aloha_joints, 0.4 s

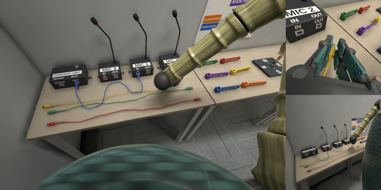R joints 122 22 33 128 49 87 151, 695 -227 77, 66 -55 -51, -64 -77 0, 14. Torso joints 542. Base. Camera 125 -2 633, 61 -1 -79, -1 -100 0
[2.122, 0.388, 0.568, 2.226, 0.858, 1.512, 2.637, 0.12, 0.542, 0.000, 0.000, 0.000]

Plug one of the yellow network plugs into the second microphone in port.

[2.171, 0.445, 0.484, 2.305, 0.569, 1.369, 2.549, 0.00, 0.542, 0.000, 0.000, 0.000]
